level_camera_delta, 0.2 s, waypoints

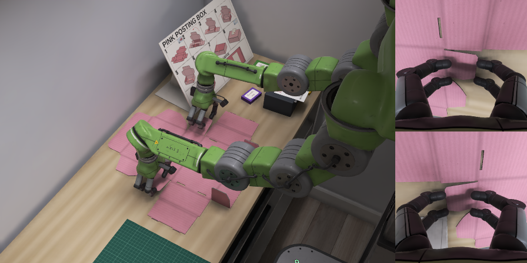R 11 1264 1197, -7 99 -12, -50 -13 -86, 41, tips 18 -33 132, 18 24 129, -18 24 129, -18 -32 131. L -141 1265 935, 7 99 11, -49 13 -86, 41, tips 18 33 132, 18 -24 129, -18 -24 129, -18 32 131. Base. Camera 1287, 0 74 67, 100 0 0

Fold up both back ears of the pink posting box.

R495488490499500500484t500504499i500498499m500498499r500509497 L506487509501500500483t500495499i500502499m500502499r500491497 B500500500
